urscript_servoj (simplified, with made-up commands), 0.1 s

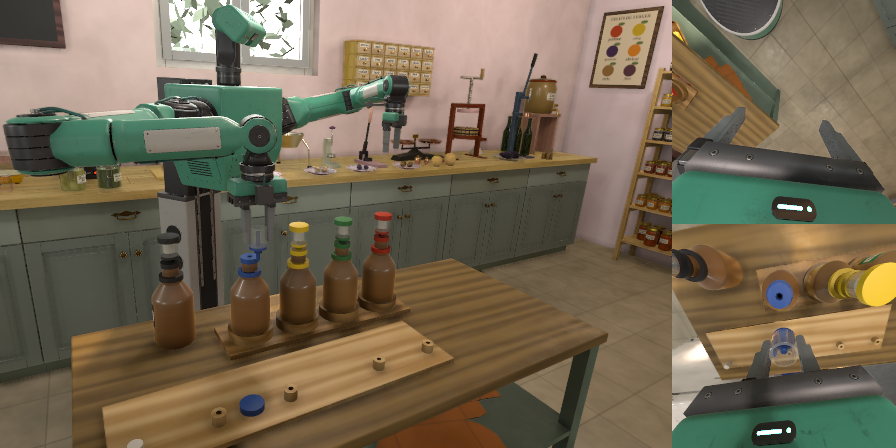R joints 82 83 -78 124 -89 94 -105, 437 -418 276, 1 -1 -100, 56 83 0, 36. L joints 118 74 -102 118 104 -99 45, 462 384 381, 0 0 -100, 0 100 0, 110. Torso joints 667. Base. Camera 929 -1141 578, -38 87 -30, 91 41 4
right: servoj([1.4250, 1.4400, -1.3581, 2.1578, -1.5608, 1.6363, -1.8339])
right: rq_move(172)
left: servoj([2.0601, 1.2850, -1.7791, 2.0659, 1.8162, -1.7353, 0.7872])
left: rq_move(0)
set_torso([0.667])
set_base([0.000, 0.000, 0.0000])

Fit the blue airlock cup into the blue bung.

right: servoj([1.4453, 1.4594, -1.3234, 2.2723, -1.5045, 1.6751, -1.7355])
right: rq_move(195)
set_base([0.000, 0.000, 0.0003])
